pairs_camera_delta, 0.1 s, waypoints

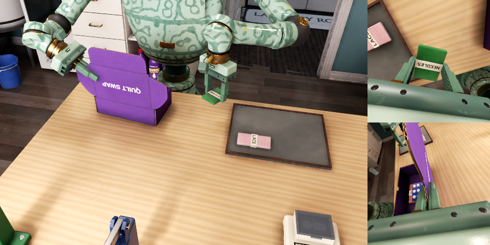R -272 -144 1057, 82 56 12, -34 64 -69, 2. L 101 -91 1077, 0 78 62, -68 -45 57, 54. Base. Camera 1588, 1 -78 -63

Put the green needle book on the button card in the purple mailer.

R: position x=+0 y=+0 z=+0 rotation rx=+0.0 ry=-0.1 rz=+0.1 grip=-2 | L: position x=-71 y=-8 z=+0 rotation rx=+0.0 ry=-17.3 rz=-13.5 grip=-3 | base forward=+1 left=+0 turn_left=+0.0
